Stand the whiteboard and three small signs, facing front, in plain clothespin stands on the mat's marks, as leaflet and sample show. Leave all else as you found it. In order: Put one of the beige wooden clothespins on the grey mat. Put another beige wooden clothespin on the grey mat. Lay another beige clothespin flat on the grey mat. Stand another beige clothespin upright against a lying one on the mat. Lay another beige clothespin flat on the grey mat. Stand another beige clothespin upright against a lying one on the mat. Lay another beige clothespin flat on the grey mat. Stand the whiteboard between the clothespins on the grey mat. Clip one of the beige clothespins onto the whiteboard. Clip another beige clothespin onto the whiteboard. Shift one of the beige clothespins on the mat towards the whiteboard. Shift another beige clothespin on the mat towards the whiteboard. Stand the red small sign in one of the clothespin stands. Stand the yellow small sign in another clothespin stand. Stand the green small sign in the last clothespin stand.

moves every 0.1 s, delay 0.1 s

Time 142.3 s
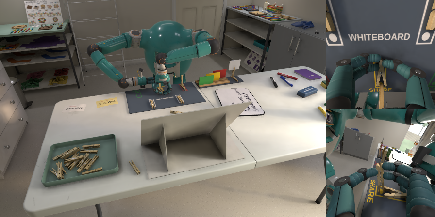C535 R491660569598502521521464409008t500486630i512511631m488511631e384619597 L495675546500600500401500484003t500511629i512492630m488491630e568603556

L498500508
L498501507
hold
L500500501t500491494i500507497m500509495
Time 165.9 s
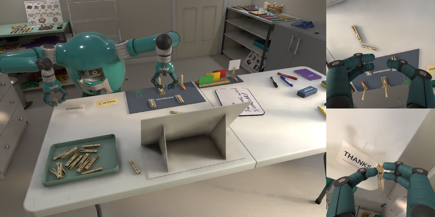C535 R349659501499600500425499434009t500486629i512512631m488512630e275603511 L497633486500600500400500508024t500521629i512480630m488480631e509593557

B503494431
B503494426
B504494423
B504493422
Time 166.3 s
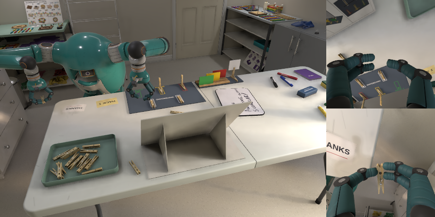C535 R322659508499600500411499454009t500486629i512512631m488512630e250603540 L462633459500600500405500531024t500521629i512480630m488480631e487593522

B504493423
B503494425
B503494431
B503495436
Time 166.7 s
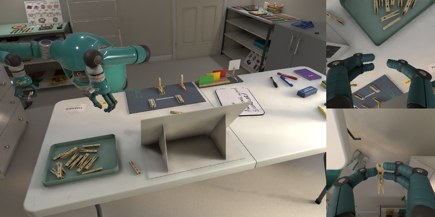C535 R297659522499600500403499476009t500486629i512512631m488512630e235603568 L422633442500600500415500552024t500521629i512480630m488480631e462593498

B503495443
B502496452
B502497462
B501498473
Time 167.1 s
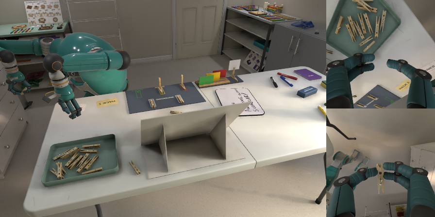C535 R282659535499600500400499492009t500486629i512512631m488512630e229603589 L393633435500600500424500565024t500521629i512480630m488480631e443593485

B501499484
hold
hold
hold
